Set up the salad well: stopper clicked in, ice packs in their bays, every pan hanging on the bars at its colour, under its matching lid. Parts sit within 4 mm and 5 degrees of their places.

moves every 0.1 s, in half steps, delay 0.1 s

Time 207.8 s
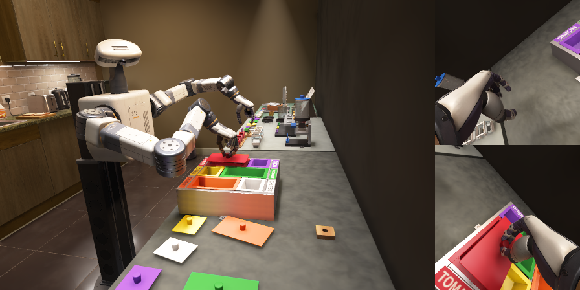C516 R505592534501600500600499498012t515530624i524557625m506557625r490542556l478542551e459567455 L533574605500600500404500526029t511486624i521428625m506456574r491460566l478461560e455531675

hold
hold
hold
R498502500500498498500
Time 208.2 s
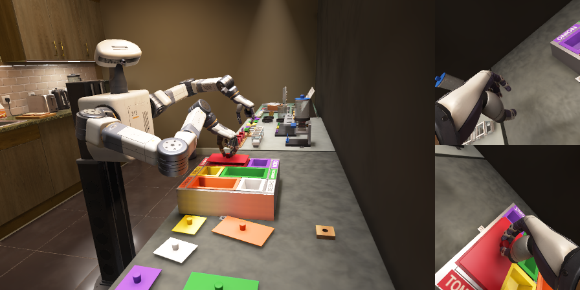C516 R505593536501600501600499498012t515530624i524557625m506557625r490542556l478542551e460568458 L533573604500600500404500526029t511486624i521428625m506456574r491460566l478461560e455531675

R498504498498498498500
R498510498498498498500
R500514500498498498500
R500516500
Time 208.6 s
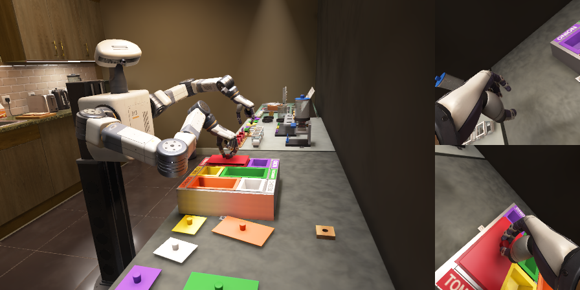C516 R505594536502600500600498499012t515530624i524557625m506557625r490542556l478542551e460568458 L533574604500600500404500526029t511486624i521428625m506456574r491460566l478461560e455531675

R500514500
Rt500511497m500493497r500501500
hold
R500500500
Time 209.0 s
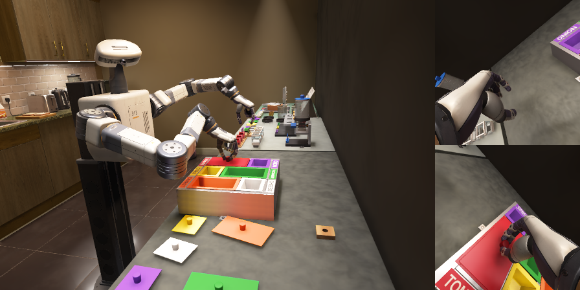C516 R505596536502600499600498500012t515530624i524557625m506557625r490543556l478542551e460570458 L533574604500600500404500526029t511486624i521428625m506456574r491460566l478461560e455531675

hold
hold
Rt500506498i500497499m500497498
R500498500t501500500i500501500m500499500
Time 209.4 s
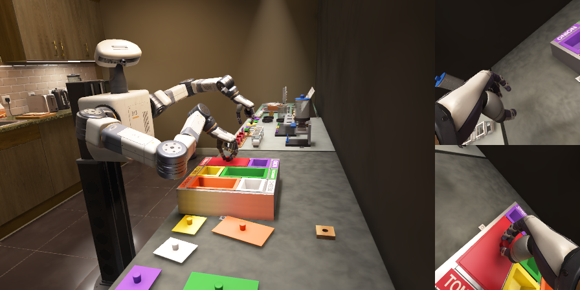C516 R505597536502600499600498499012t515530624i524557625m506557625r490543556l478542551e460570458 L533574604500600500404500526029t511486624i521428625m506456574r491460566l478461560e455531675

Rt500498500i500502500m500502500
Rt500496500i500504500m500504500
Rt500491500i500513500m500513500r500499502l500499501
Rm500513500r500500504l501498505
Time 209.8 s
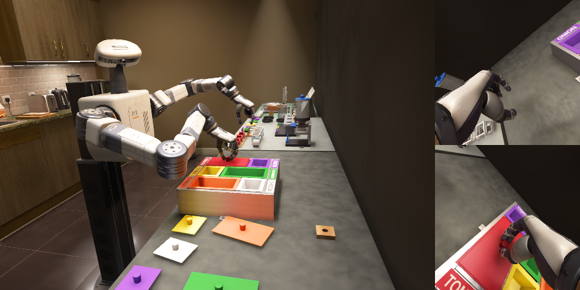C516 R505596536502600499600498499018t515527624i524560625m506560625r490543556l478542551e460570458 L533574604500600500404500526029t511486624i521428625m506456574r491460566l478461560e455531675

Rt500498500i500508500m500509500r500499503l501499504
R500494500m500502500r500498506l501498504
R500470500500498500500r500498505l501499504
R496448492500494500500r500499505
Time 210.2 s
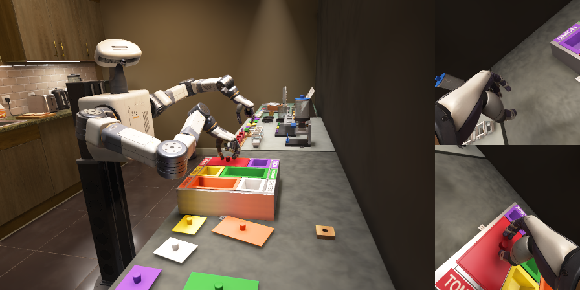C516 R505595536502600499600498500033t515523624i524570625m506571625r490541562l478539556e460570458 L533574604500600500404500526029t511486624i521428625m506456574r491460566l478461560e455531675

R484456465500486500500r500500502l500501503
R470478434500480500500r500500502l500500502e460490424 L498500500
R461498410500476500500e434500399
R457508400500474500500e416506394
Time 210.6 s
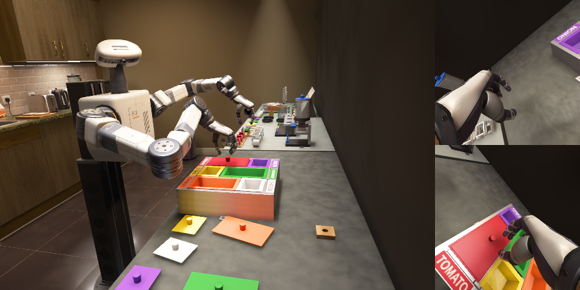C516 R501588527503600499599497511032t515523624i524570625m506570625r490540566l479539559e457566450 L532574605500600500404500526029t511486624i521428625m506456574r491460566l478461560e455531675

R457512400500476502500e404506397
R457512402500476502500
R457512402500476502500
R457514400500476500500
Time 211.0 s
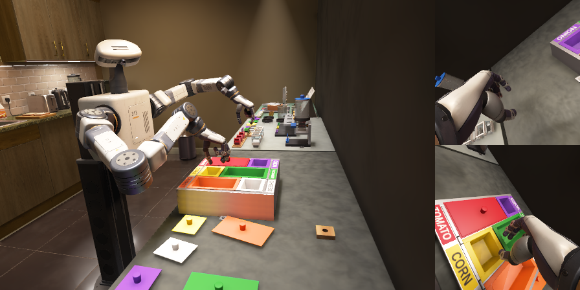C516 R492590506502600500596498529032t515523624i524570625m506570625r490540566l479539560e437567428 L532574605500600500404501526029t511486624i521428625m506456574r491460566l478461560e455531675

R457514400500476500500
R457512402500476502500
R457512400500476502500
R457512400500476502500
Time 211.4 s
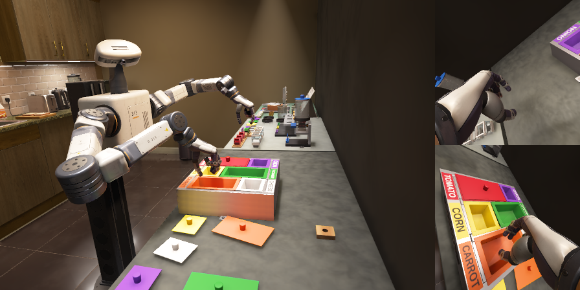C516 R483593485502600500589498545032t515523624i524570625m506570625r490540566l479539560e411564413 L532574604500600500404501526029t511486624i521428625m506456574r491460566l478461560e455531675

R456512398500476500500
R457512400500476500500
R459512400500476500500
R457514402498476502500
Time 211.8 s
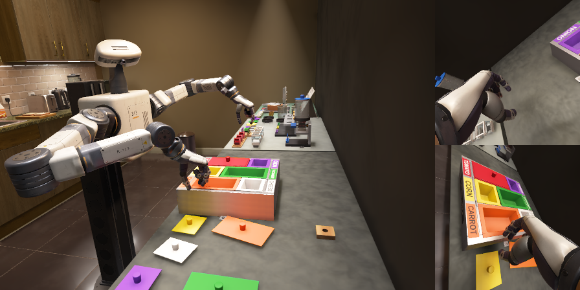C516 R475595466502600501582498558032t515523624i524570625m506570625r490540566l479539560e386556408 L532574604500600500404501526029t511486624i521428625m506456574r491460566l478461560e455531675

R457514400498474502500
R457512400500474500500
R457512400500474500500
R455514400498476500500
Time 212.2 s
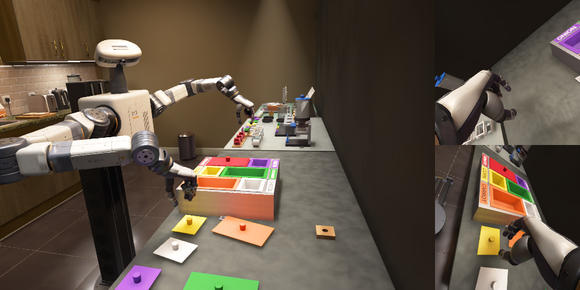C516 R466598445501600501570499571032t515523624i524570625m506570625r490540566l479539560e371548409 L532574605500600500404500526029t511486624i521428625m506456574r491460566l478461560e455531675

R457514402498476502500
R457512400500474502500
R457512400500474502500
R457514400498476500500
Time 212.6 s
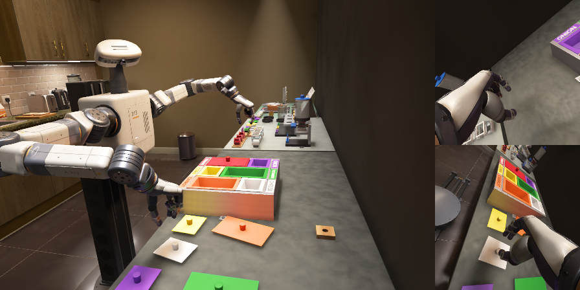C516 R456601421501600501554499584032t515523624i524570625m506570625r490540566l479539560e366544410 L532574605500600500404500526029t511486624i521428625m506456574r491460566l478461560e455531675

R457514402498476500500
R457514402498474502500
R459518406498474502500
R463526416498476502500
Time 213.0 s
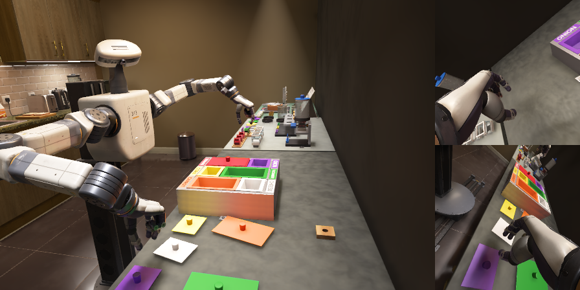C516 R447603400501600501539499592032t515523624i524570625m506570625r490540566l479539560e367545409 L532574605500600500404501526029t511486624i521428625m506456574r491460566l478461560e455531675

R479542449498482502500
R493552482498488500500
R500538500
hold
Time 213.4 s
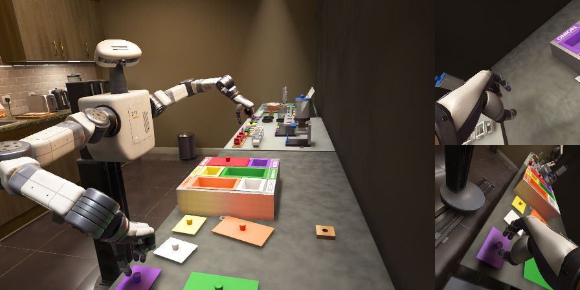C516 R443612391500600500528499596032t515523624i524570625m506570625r490540566l479539560e373550409 L532574604500600500404500526029t511486624i521428625m506456574r491460566l478461560e455531675

hold
hold
R500502500t500501500i500499500m500499500
R502518500t500505500i500495500m500495500
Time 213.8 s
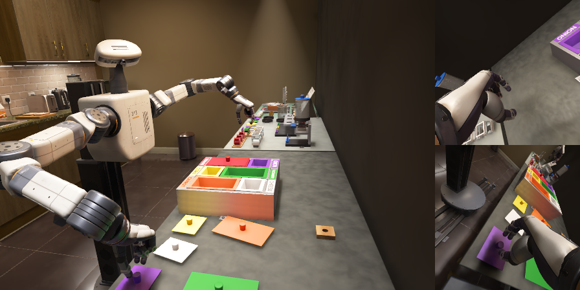C516 R443612392500600500528500596032t515523624i524570625m506570625r490540566l479539560e373550409 L532574605500600500404500526029t511486624i521428625m506456574r491460566l478461560e455531675

R502534500
R502534502t500505500i500495500m500495500
R500524500t500504500i500495500m500495500
R500512500t500504500i500495500m500495500
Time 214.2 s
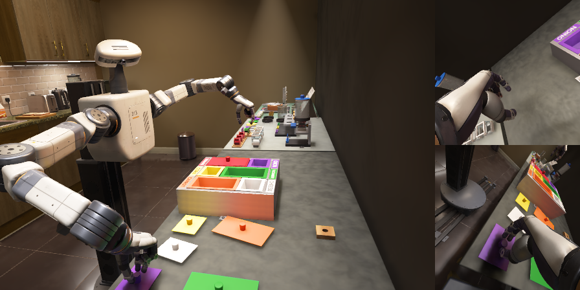C516 R443618392500600500528500596021t515528624i524565625m506565625r490540566l479539560e374552409 L532574604500600500404500526029t511486624i521428625m506456574r491460566l478461560e455531675

R500504500t500504500i500494500m500495500
Rt500504500i500494500m500495500
Rt499500500i500499500m500495500
Rt500503499i499498499m500499499
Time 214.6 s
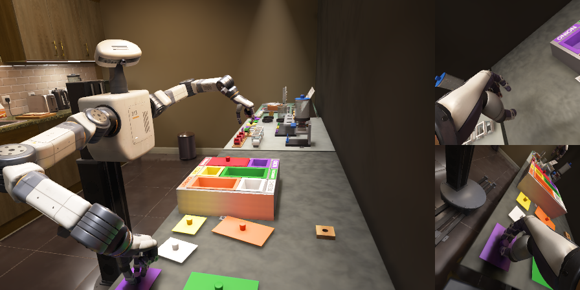C516 R443619392500600500528500596014t515531625i524559626m506559626r490540566l479539560e374552409 L532574605500600500404500526029t511486624i521428625m506456574r491460566l478461560e455531675

Rt501508498i499497499m500498499r500500499l500501499
Rt501511497i499495498m500498498r500500497l501500497
hold
Rm500496498r500500497l501500497
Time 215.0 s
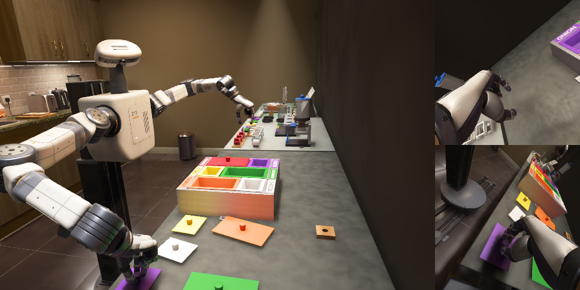C516 R443619392500600500528500596013t515532624i524559626m506559625r490540565l479539558e374552409 L532574604500600500404500526029t511486624i521428625m506456574r491460566l478461560e455531675

Ri499494499r500500497l501500497
Rr500500497
R500486500r500500497l500500498
R500462500t501510497i499494498r500500497l500500498
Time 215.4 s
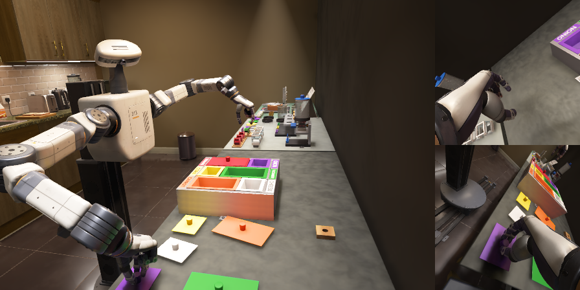C516 R443619392500600500528500596012t515532624i524559626m507559625r491540561l480539555e374552409 L532574604500600500404500526029t511486624i521428625m506456574r491460566l478461560e455531675

R502436504m499495498
R507420510r499501498l500501498
R515418521t502511497i498494498
R524432535t502512497i498493498m500495498r500501498
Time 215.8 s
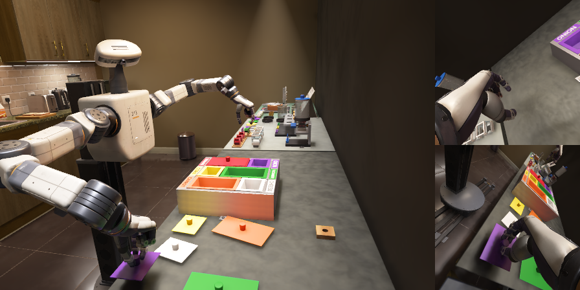C516 R444605393500600500528500596012t515532624i524559626m506559625r490540558l479540552e372549409 L532574605500600500404500526029t511486624i521428625m506456574r491460566l478461560e455531675

R535452550r500501499l500501499
R548468566
R556482577r500501499e522506497
R561490587e530508494
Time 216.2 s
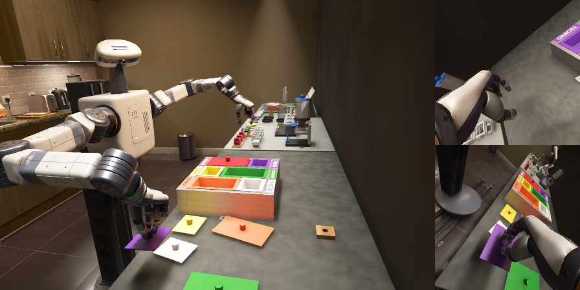C516 R451596403500600499528500596012t515532624i524559626m506558625r490541557l478541551e373549408 L532574604500600500404500526029t511486624i521428625m506456574r491460566l478461560e455531675

R563494589
R563496591502502500500i499492497r499501499l500501500
R563496591
R563496591
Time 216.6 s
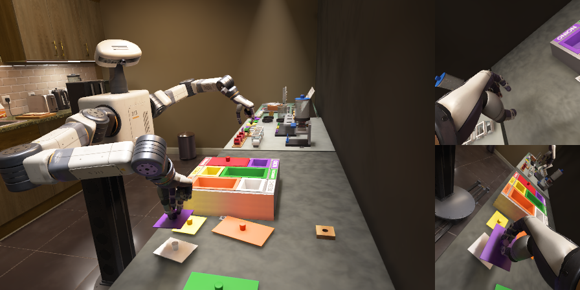C516 R465595424500600500529500596011t515532624i524559626m506558625r490542556l478541551e381552408 L532574605500600500404500526029t511486624i521428625m506456574r491460566l478461560e455531675

R563496589
R565496589
R565496589
R563494591e577516514
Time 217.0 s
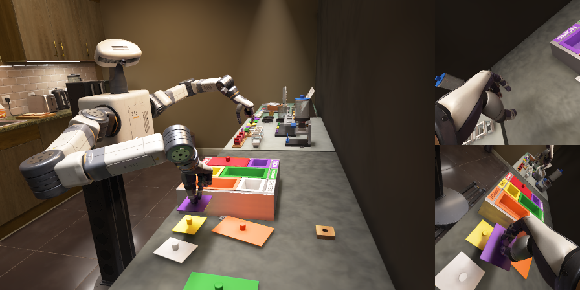C516 R478594443500600500529500596011t515532624i525559626m506558625r490543556l478542551e394558409 L532574604500600500404500526029t511486624i521428625m506456574r491460566l478461560e455531675

R563494591e579512518
R563494589e579510522
R563496589
R563496591
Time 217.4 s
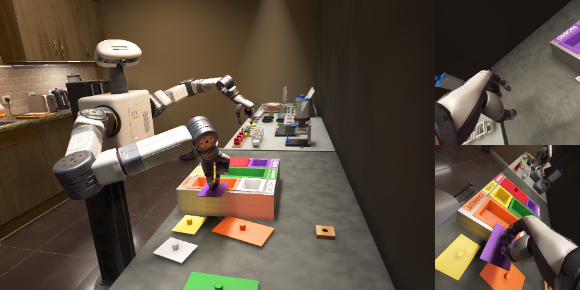C516 R492593462500600500529500596011t515532624i525559626m506558625r490543556l478542551e411561413 L532574605500600500404500526029t511486624i521428625m506456574r491460566l478461560e455531675

R563496591
R563496589
R563496589
R563496589e577498552
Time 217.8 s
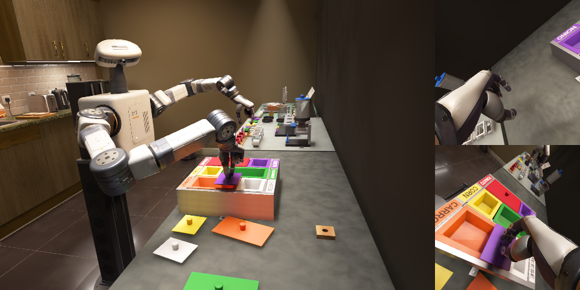C516 R505592481500600500529500596011t515532624i525559626m506558625r490543556l478542551e428563421 L532574604500600500404500526029t511486624i521428625m506456574r491460566l478461560e455531675

R563494589e575490556
R563494589500502498500
R563494591
R563496591
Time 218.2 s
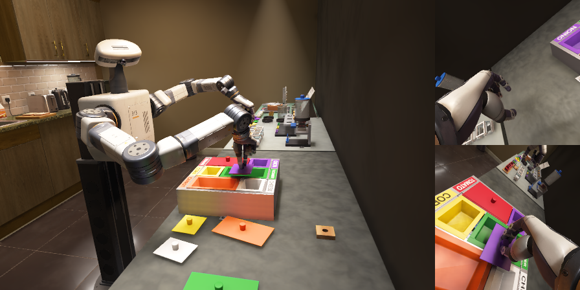C516 R518591500500600500529500596011t515532624i525559626m506558625r490543556l478542551e445562433 L532574604500600500404500526029t511486624i521428625m506456574r491460566l478461560e455531675

R563496591
R563494589
R559500583
R548514571e542486574
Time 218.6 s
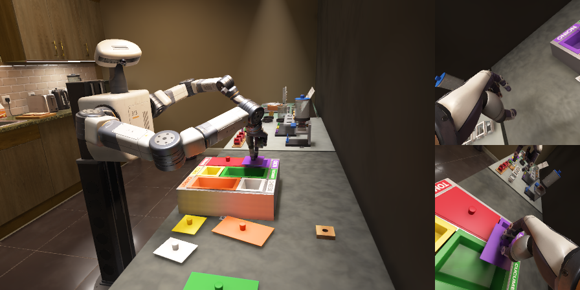C516 R531590519500600500529500596011t515532624i525559626m506558625r490543556l478542551e458560451 L532574604500600500404500526029t511486624i521428625m506456574r491460566l478461560e455531675

R533518548
R515510521
hold
hold
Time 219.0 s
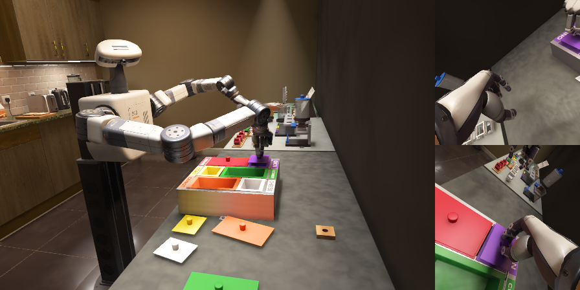C516 R537593527500600500529500596011t515532624i525559626m506558625r490543556l478542551e464559462 L532574605500600500404500526029t511486624i521428625m506456574r491460566l478461560e455531675

hold
R502510500500502502500
R504518500502502502500
R502520500502502502500
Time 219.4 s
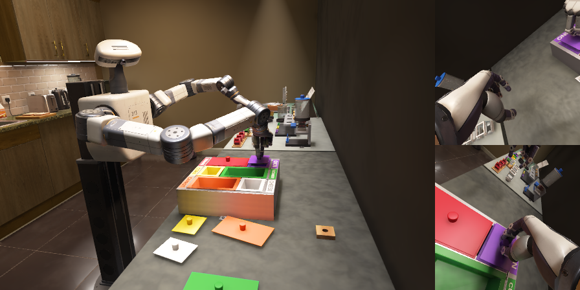C516 R537594527500600500530500595011t515532624i525559626m506558625r490543556l478542551e464559462 L532574605500600500404500526029t511486624i521428625m506456574r491460566l478461560e455531675

R500514500
R500508500t503512496
hold
hold
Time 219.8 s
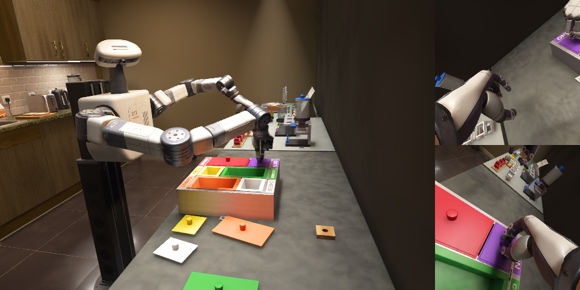C516 R537597527499600501531499595011t515532624i525559626m506558625r490543556l478542551e464561462 L532574604500600500404500526029t511486624i521428625m506456574r491460566l478461560e455531675

hold
Rt501506499i499496499m500498500
R500498500t499500500i500499500m500501500
Rt500498500i500502500m500502500
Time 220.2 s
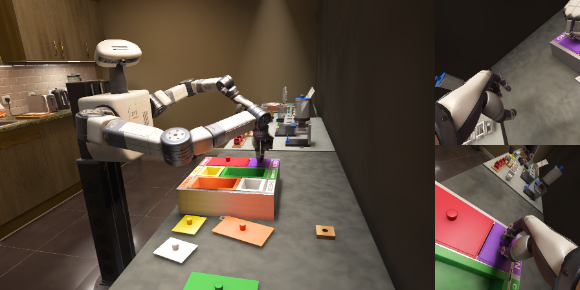C516 R537597527499600501531499595012t516532624i525559626m506558625r490543556l478542551e464561462 L532574604500600500404500526029t511486624i521428625m506456574r491460566l478461560e455531675

Rt500496500i500504500m500504500
Rt500491500i500512500m500511500r500499502l500499501
Ri499511499r500498506l500500503
Rt500496500i499507500l500499504
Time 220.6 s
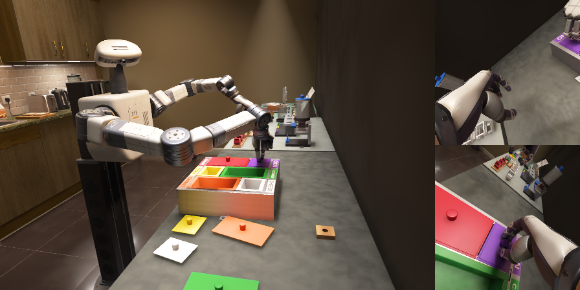C516 R537596527499600501531499595026t515525625i525567626m506566625r490542557l478541551e464561463 L532574605500600500404500526029t511486624i521428625m506456574r491460566l478461560e455531675

R500490500r501498504l501497504
R500464498500502500500r500500505l501498505
R495446488500504500500i500499500r500500504
R486458455500508500500
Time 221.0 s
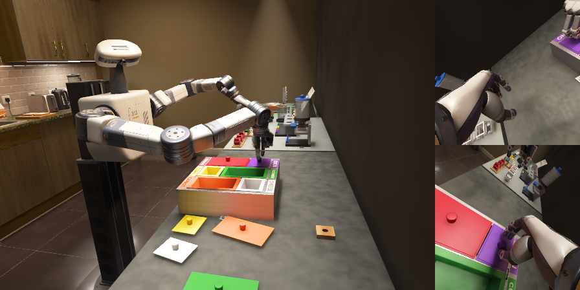C516 R537592527499600501532499595033t515523625i524571626m506570625r490540564l478539557e464559462 L532574604500600500404500526029t511486624i521428625m506456574r491460566l478461560e455531675

R476482419500512500500l500500502
R468502398500516500500r500500501e451508413
R466512392500516500500e445508413
R464516392500514502500
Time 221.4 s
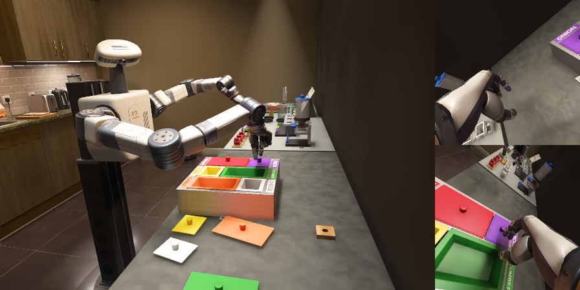C516 R532588510500600501540499591032t515523625i524570626m506570625r490540566l478539560e458558450 L532574604500600500404500526029t511486624i521428625m506456574r491460566l478461560e455531675

R464514394500514502500
R466512392500514500500
R466514390500514500500
R466514390500514500500
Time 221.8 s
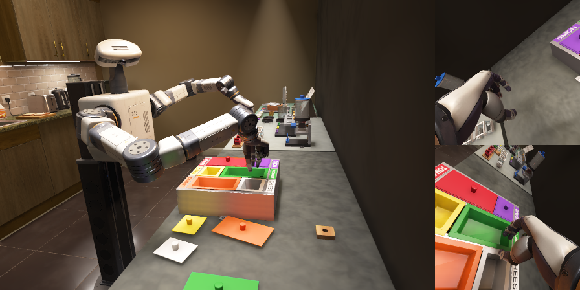C516 R525591487500600501550499587032t515523625i524570626m506570625r490540566l478539560e445561434 L532574605500600500404500526029t511486624i521428625m506456574r491460566l478461560e455531675

R466514392498514502500e435498449
R468514394498514502500e437494455
R468512394500516500500
R466512392500516500500
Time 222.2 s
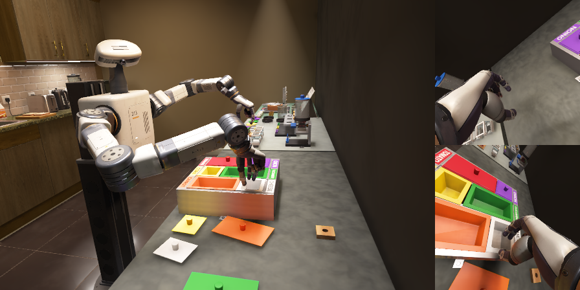C516 R519594467500600501557500582032t515523625i524570626m506570625r490540566l478539560e432562423 L532574604500600500404500526029t511486624i521428625m506456574r491460566l478461560e455531675

R466512392500514500500
R466514392498514500500
R466514392498514500500
R466512392500514500500e453492481
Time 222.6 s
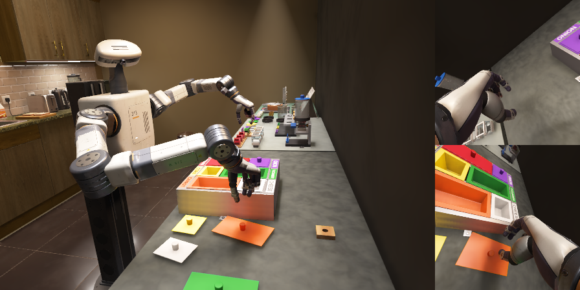C516 R512597444500600501566499575032t515523625i524570626m506570625r490540566l478539560e419562416 L532574604500600500404501526029t511486624i521428625m506456574r491460566l478461560e455531675

R466512392500514500500e457486482
R466514392498516500500
R466514392498516500500
R466514394500514502500
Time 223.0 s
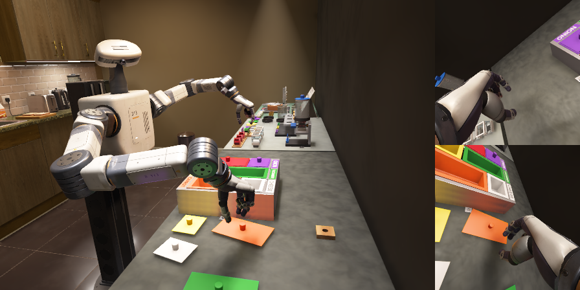C516 R505599421500600500574500567032t515523625i524570626m506570625r490540566l478539560e409560412 L532574604500600500404500526029t511486624i521428625m506456574r491460566l478461560e455531675

R468512392500514500500
R466514392498514500500
R466514392498516500500
R468516396500516500500
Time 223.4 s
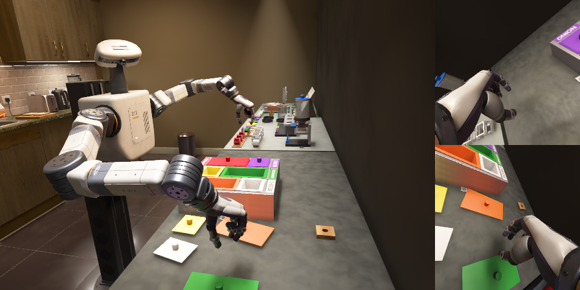C516 R497602395500600500581500558032t515523625i524570626m506570625r490540566l478539560e406560411 L532574604500600500404500526029t511486624i521428625m506456574r491460566l478461560e455531675

R473524409500514500500
R483544449498510502500
R495554480e502510506
R500536498498502500500
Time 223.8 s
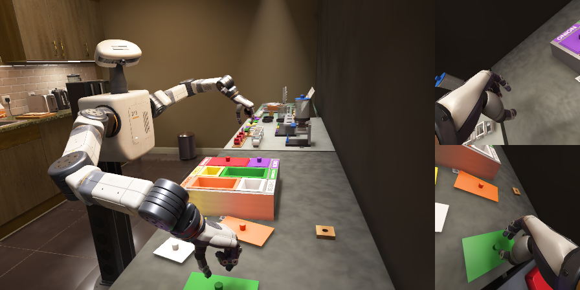C516 R493610380500600500586500550032t515523625i524570626m506570625r490540566l478539560e408561412 L532574604500600500404500526029t511486624i521428625m506456574r491460566l478461560e455531675

hold
hold
hold
R500518500t500503500i500496500m500498500
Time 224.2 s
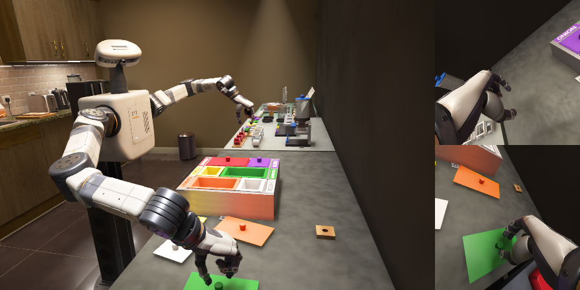C516 R493612380500600500587500550032t515523625i524570626m506570625r490540566l478539560e408562412 L532574605500600500404500526029t511486624i521428625m506456574r491460566l478461560e455531675

R502536500t500506500i500493500m500495500
R502538502i500493500m500495500
R500526500t500505500i500493500m500495500
Rt500505500i500493500m500495500
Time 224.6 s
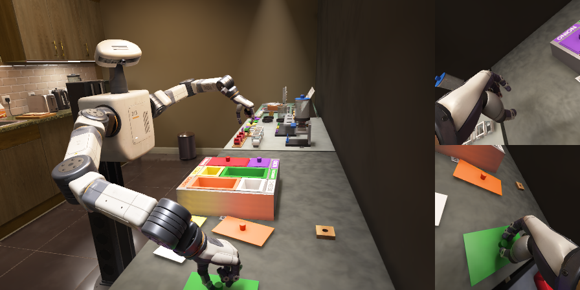C516 R493618380500600500587500550021t515529625i524564626m506566625r490540566l478539560e409564413 L532574604500600500404500526029t511486624i521428625m506456574r491460566l478461560e455531675

R500504500i500493500m500495500
Rt500505500m500495500
Rt500500499i499498499m500495500
Rm500495500
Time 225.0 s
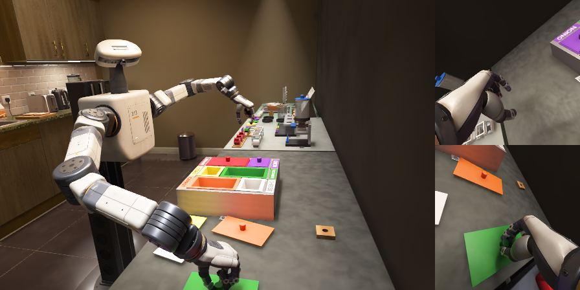C516 R493619380500600500587500550014t515531625i524559627m506560625r490540566l478539560e409565413 L532574605500600500404500526029t511486624i521428625m506456574r491460566l478461560e455531675

Rt500503500i499497499m500499500
R500500500t500509499i500494499m500499499r500500499l501500499
Rt501513497i499493498m500498498r500500497l501500497
hold
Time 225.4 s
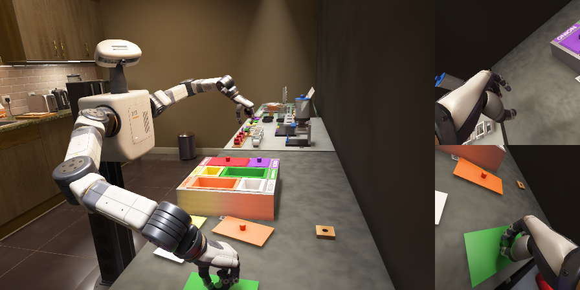C516 R493619380500600500587500550012t515531625i524558626m506559626r490540566l479539559e409565413 L532574605500600500404500526029t511486624i521428625m506456574r491460566l478461560e455531675

Rm500496498r500500497l501500497
Rt501510497i499493498r500500497l501501497
R500486500
R500460500t501511497r500500497l500500498
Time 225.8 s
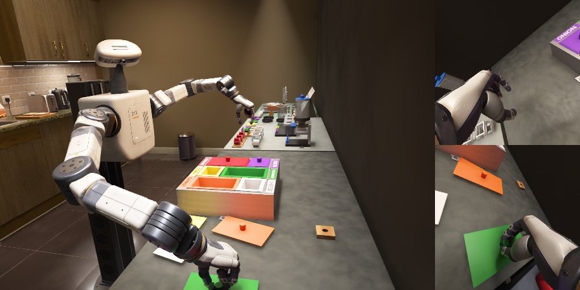C516 R493619380500600500587500550012t515532625i524558626m506559625r490540562l479540555e409565413 L532574604500600500404500526029t511486624i521428625m506456574r491460566l478461560e455531675

R503438512r500501497l500500498
R506432534t502511497l500500498
R513440561t502512497i498492497m500495498r500501497l500501498
R521460589t502513496
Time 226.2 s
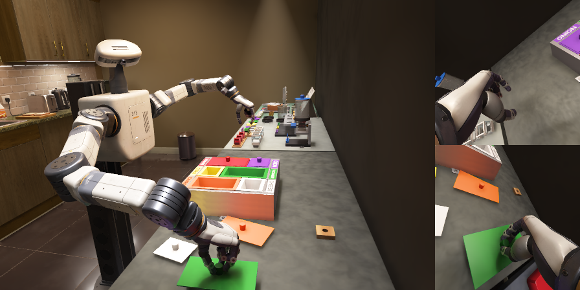C516 R494607384500600500587500550011t515532625i525558626m506559625r490541559l479540553e406561411 L532574604500600500404500526029t511486624i521428625m506456574r491460566l478461560e455531675

R524476605r500501498l500501499e473488491
R524480609l500501499
R524480609r500501499
R524480613
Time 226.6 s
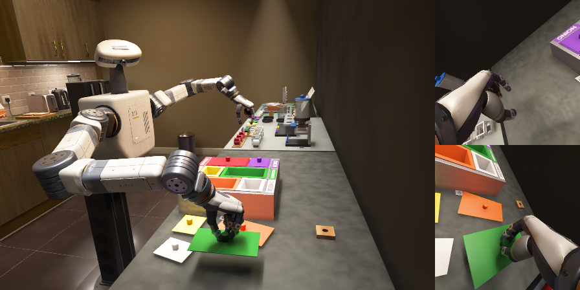C516 R498602406500600499587500550011t515532624i525558626m507559625r490542556l478541551e400559410 L532574604500600500404500526029t511486624i521428625m506456574r491460566l478461560e455531675

R524480611
R526480609
R526480609
R524480611502502500500
